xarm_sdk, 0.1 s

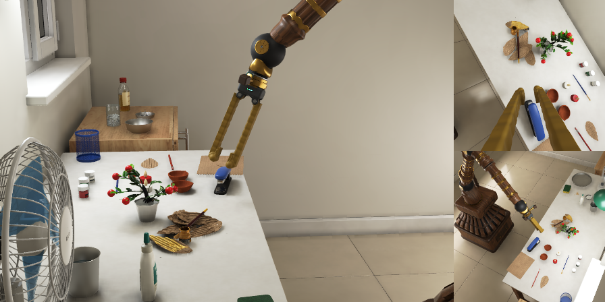R 942 -133 125, 39 12 -91, 87 -37 32, 28. Camera 1063 1438 598, -8 -96 -28, -100 8 0
arm.set_servo_cartesian([942.2, -132.9, 124.5, 160.7, -14.6, 72.0])
arm.set_gripper_position(170)

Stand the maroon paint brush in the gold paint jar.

arm.set_servo_cartesian([955.1, -94.5, 117.3, 165.8, -24.0, 70.8])
